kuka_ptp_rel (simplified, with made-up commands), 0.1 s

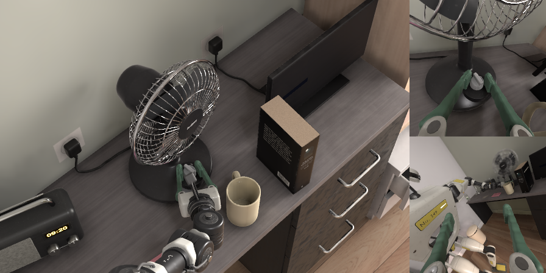R joints 91 42 -38 102 -65 52 -101, 486 -97 330, -39 92 -8, 85 33 -41, 124. L joints 116 97 -126 107 20 -43 -83, 533 775 64, 74 54 -39, 59 -81 0, 32. Torso joints 372. Camera -281 347 1619, 50 23 -84, 40 -92 -2

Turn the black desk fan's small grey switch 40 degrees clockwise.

R: PTP_REL {A1 0.02, A2 -0.02, A3 -0.03, A4 -0.05, A5 -0.01, A6 0.00, A7 -0.02}
L: PTP_REL {A1 -1.16, A2 0.65, A3 -0.43, A4 -1.52, A5 2.73, A6 5.65, A7 -1.73}
L: GRIP(29.4)
